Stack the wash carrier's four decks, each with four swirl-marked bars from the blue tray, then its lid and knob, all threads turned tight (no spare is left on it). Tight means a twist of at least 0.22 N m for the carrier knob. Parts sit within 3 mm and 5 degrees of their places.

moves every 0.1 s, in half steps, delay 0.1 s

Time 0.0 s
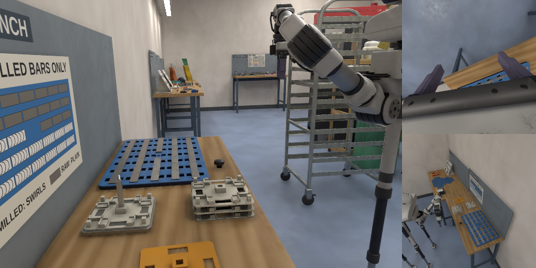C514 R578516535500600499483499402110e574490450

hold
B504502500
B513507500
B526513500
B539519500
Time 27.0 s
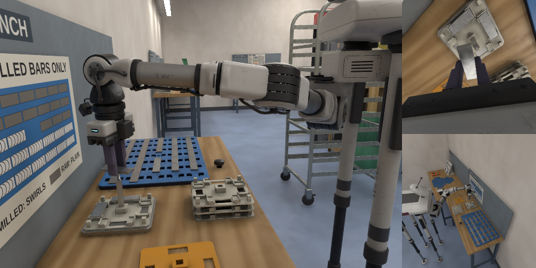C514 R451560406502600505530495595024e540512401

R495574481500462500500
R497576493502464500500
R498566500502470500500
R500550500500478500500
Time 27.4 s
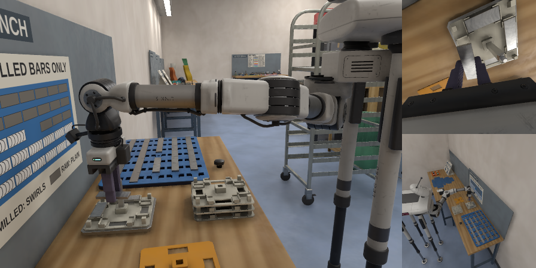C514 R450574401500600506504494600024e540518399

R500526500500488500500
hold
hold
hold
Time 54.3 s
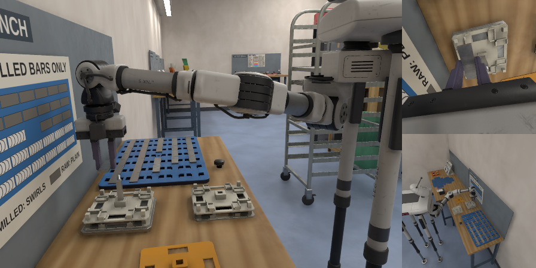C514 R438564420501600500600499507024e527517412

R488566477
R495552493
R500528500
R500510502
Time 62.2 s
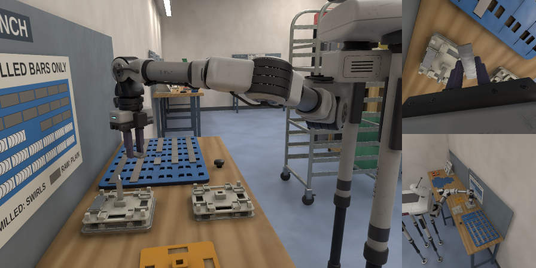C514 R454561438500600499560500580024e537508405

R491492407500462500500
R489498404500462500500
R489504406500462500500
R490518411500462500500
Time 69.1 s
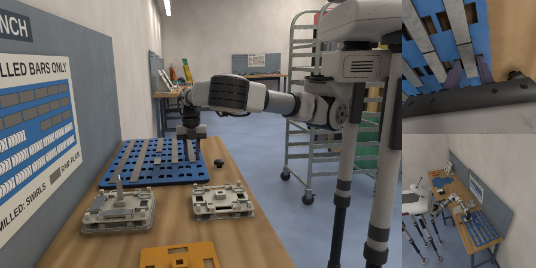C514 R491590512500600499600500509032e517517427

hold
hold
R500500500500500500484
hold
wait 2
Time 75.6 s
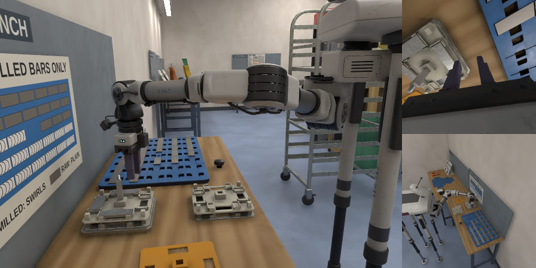C514 R453576443500600499522501597032e535512406

R524498578500540498500
R524502578500540498500
R524502578500540500500
R523504575502540500500
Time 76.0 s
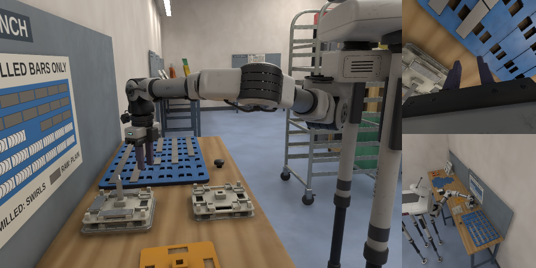C514 R458576459500600499549501587032e532511408

R523504575502540500500
R525506576500540498500
R525506576500540500500
R523506575500540500500
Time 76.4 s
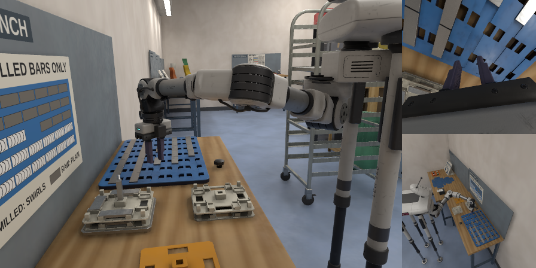C514 R463577475500600499573501569032e529512412

R523508575500540500500
R525510576500540500500
R525512576500540500500
R523512575500540498500
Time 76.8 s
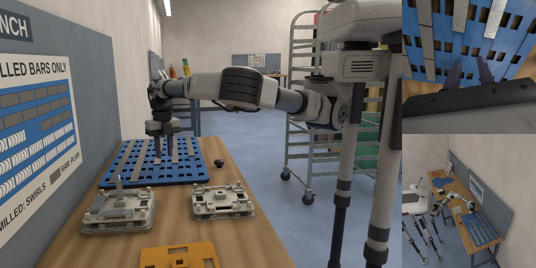C514 R468579491500600499589501545032e523513419

R523514575500540498500
R524518571502538500500
R520522559502532500500
R513522541500526500500
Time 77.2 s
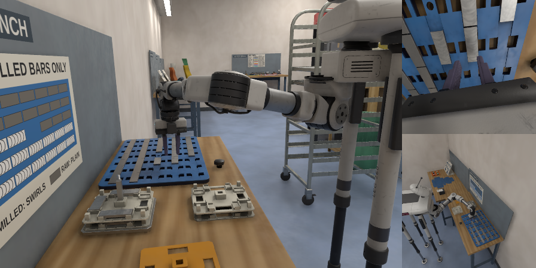C514 R473582506500600499598500518032e518515427

R506514521500514500500
hold
R500500500
R500500500500500500500
R500502500
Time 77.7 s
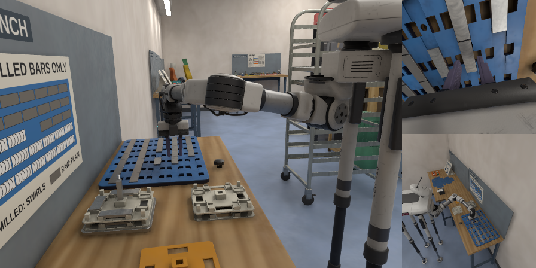C514 R474584510500600499600500509032e516517431

R498512500
R498524500
R498530500
R500528502
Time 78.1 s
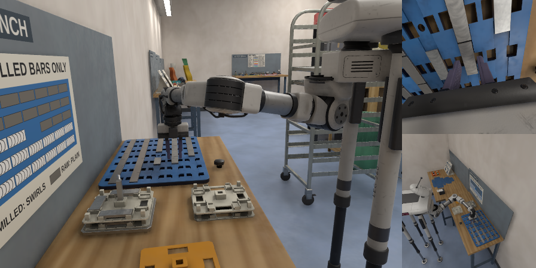C514 R474588510500600499600500509032e515518431

hold
R500504500
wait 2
R500500500500500500484
hold
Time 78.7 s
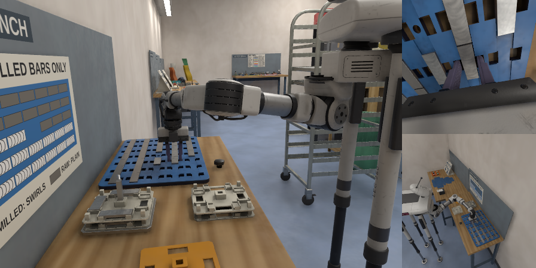C514 R474590510500600499600500509032e515520431

hold
hold
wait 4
R500488500
R501474496
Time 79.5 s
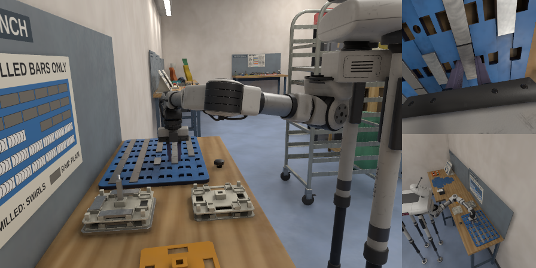C514 R474590510500600499600500509024e515520431

R498462477
R496460457
R493466430
R490470409500502500500
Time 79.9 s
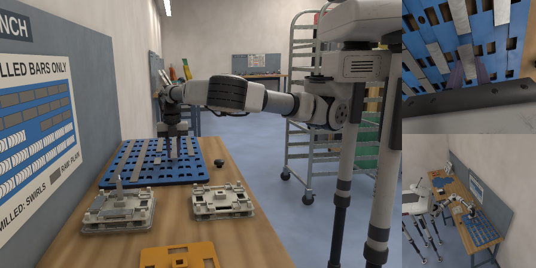C514 R474584506500600499600500509024e517517427

R488476396
R488480396
R488484396
R488486396
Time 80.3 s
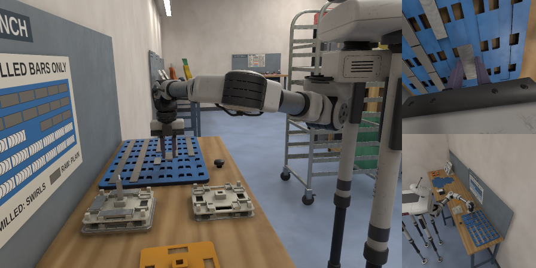C514 R471578486500600500600500508024e526515414

R487488394
R486488396498502500500
R488490396
R488492396
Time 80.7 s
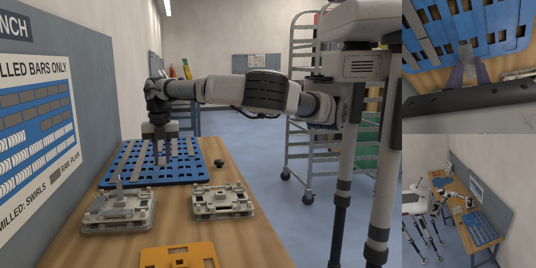C514 R468576464500600499600500508024e536515404

R489494394500500500500
R487496394
R487498394
R488500396
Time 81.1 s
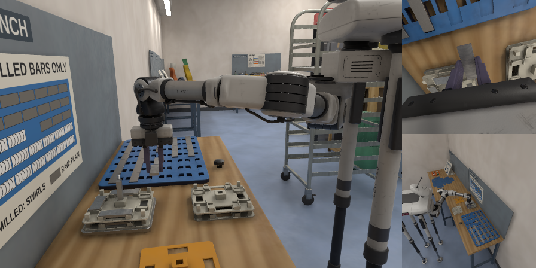C514 R466574442501600500600500507024e544516397

R491502405
R491506415
R491512435
R494516454500502500500
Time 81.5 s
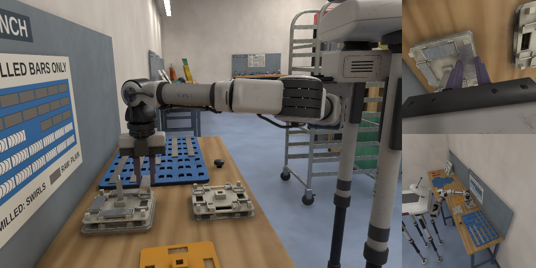C514 R464575422501600499600499507024e549518393

R498512477
R499504494
hold
hold
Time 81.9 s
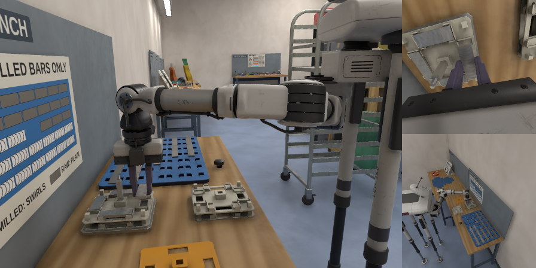C514 R463577415501600500600499506024e550519392

R500514502
R500528502
R500530502
R500522502
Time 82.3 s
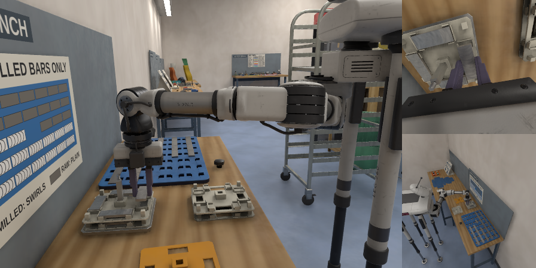C514 R463580416501600499600499506024e550520392

R500516500
R500512500
hold
R500502500
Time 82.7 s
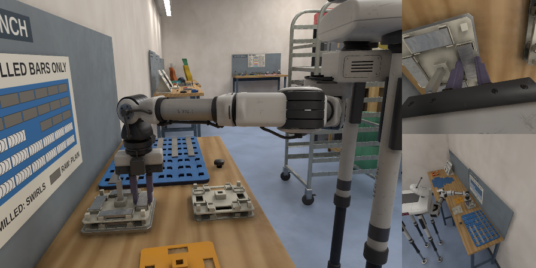C514 R463584416501600499600499506024e549522391

hold
hold
R500500500500500500510
R500500500500500500508
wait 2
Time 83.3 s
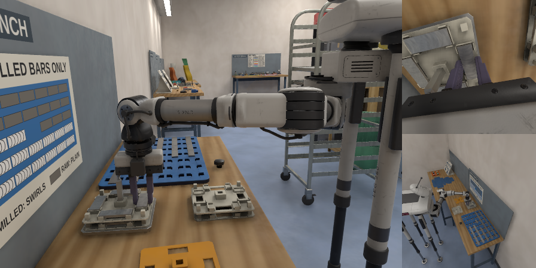C514 R463584416501600499600499506032e549522391

hold
hold
hold
hold
R500484500500500500510
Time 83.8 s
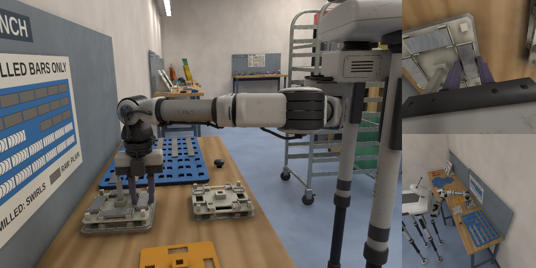C514 R463584416501600499600499506032e549522391

R504468501
R520458504
R539460509
R569466515
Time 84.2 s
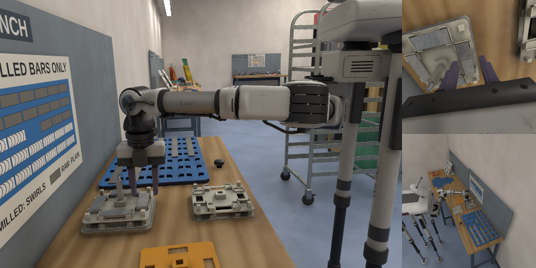C514 R465577416501600499600499506042e551520391

R590474518
R602484521500500500500
R604492521
R606500521
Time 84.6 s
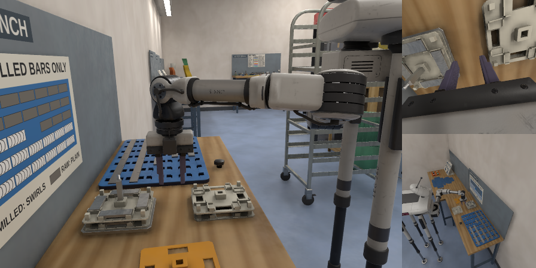C514 R484573420500600499600500506042e565515386

R604506523
R596512522
R584518519
R563524513
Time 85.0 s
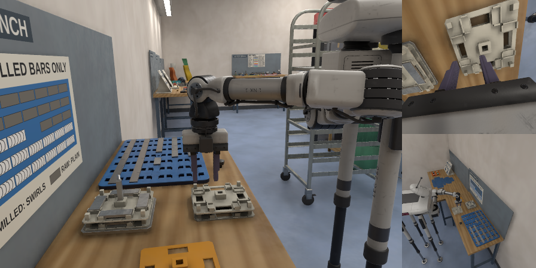C514 R505574425500600499600500507042e582514381

R539524509
R518516503
R506506501
hold
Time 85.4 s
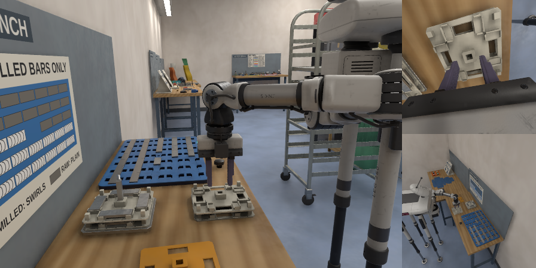C514 R512578426500600500600500507042e590515380

hold
R500520500
R500538502500498500500
R500542502500496500500
R500536502
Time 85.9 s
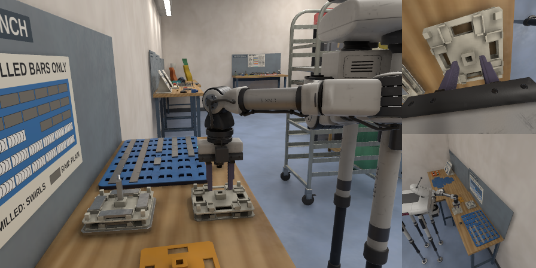C514 R512582426501600500600499507042e589517380

R500522500
hold
hold
hold
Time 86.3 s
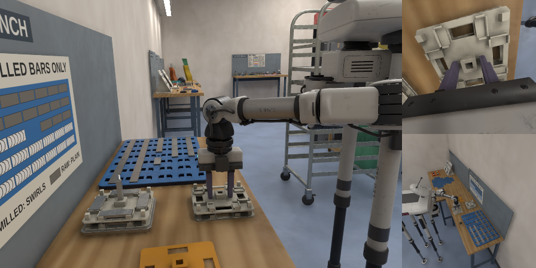C514 R512587426501600500600499508042e589519379

R500500500500500500476
hold
hold
hold
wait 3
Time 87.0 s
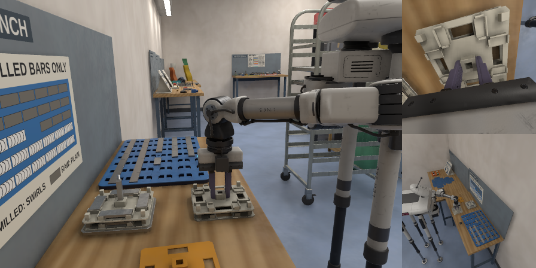C514 R512587426501600500600499508027e589519379

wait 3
R500486500
R498470500
R488454498
R476444496
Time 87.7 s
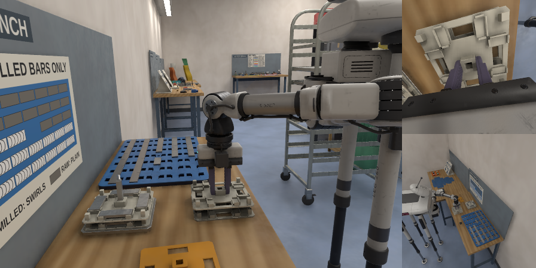C514 R512583426501600500600499508027e589518380

R451438491
R429438487500502500500
R415444487
R411450484
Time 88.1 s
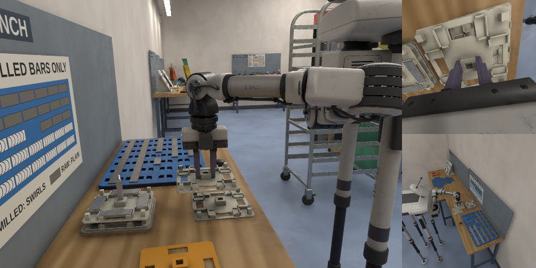C514 R500570424501600500600499507027e582513382

R408454481
R406460483
R404466482
R404470482
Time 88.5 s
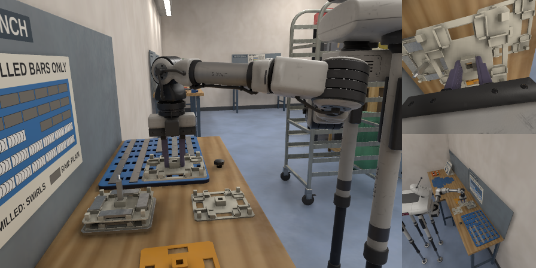C514 R481561421501600500600499507027e566510387

R402474480
R402480480
R406490483498502502500
R415502485
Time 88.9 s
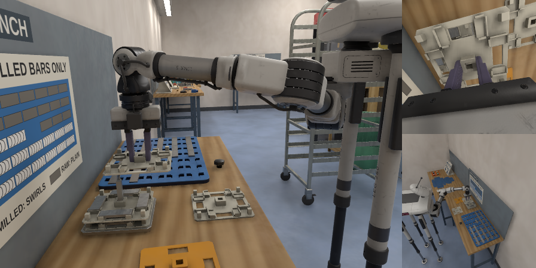C514 R460556417501600500600499507027e549509395

R439514487
R463522491
R485518495
hold
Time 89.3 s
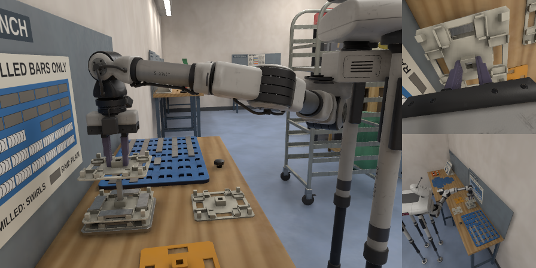C514 R449559415500600499600500506027e538512403

hold
hold
R500508500
R500514500
